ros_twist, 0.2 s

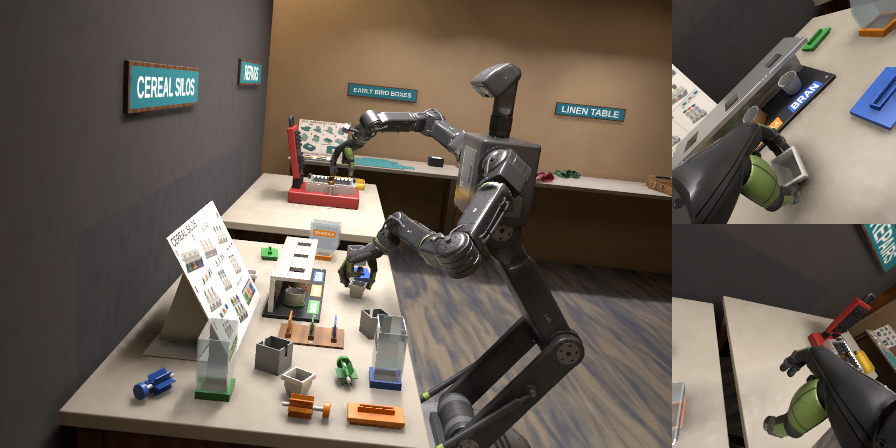R 470 -402 293, -1 0 -100, 70 -72 -1, 68, tips 15 5 125, 24 88 126, 6 88 125, -10 40 66, -22 39 60. L 398 123 42, 0 -1 -100, -98 20 0, 48, tips 15 -15 124, 24 -78 125, 7 -78 125, -10 -40 66, -22 -39 60. Base. Camera 502 1838 605, -1 -97 -22, -99 -1 10

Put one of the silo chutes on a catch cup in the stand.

right_twist: {linear: {x: 0.000, y: 0.000, z: 0.000}, angular: {x: 0.00, y: 0.00, z: 0.00}}
right_gripper: {position: 0.068}
right_thumb: {thumb_x: 0.000, thumb_y: 0.000, thumb_z: 0.000}
right_index: {index_x: 0.000, index_y: 0.000, index_z: 0.000}
right_middle: {middle_x: 0.000, middle_y: 0.000, middle_z: 0.000}
right_ring: {ring_x: 0.000, ring_y: 0.000, ring_z: 0.000}
right_little: {little_x: 0.000, little_y: 0.000, little_z: 0.000}
left_twist: {linear: {x: 0.000, y: 0.000, z: 0.000}, angular: {x: 0.00, y: 0.00, z: 0.00}}
left_gripper: {position: 0.033}
left_thumb: {thumb_x: 0.000, thumb_y: 0.000, thumb_z: 0.000}
left_index: {index_x: 0.000, index_y: 0.013, index_z: 0.000}
left_middle: {middle_x: 0.000, middle_y: 0.013, middle_z: 0.000}
left_ring: {ring_x: 0.000, ring_y: 0.000, ring_z: 0.000}
left_little: {little_x: 0.000, little_y: 0.000, little_z: 0.000}
cmd_vel: {linear: {x: 0.000, y: 0.000}, angular: {z: 0.00}}
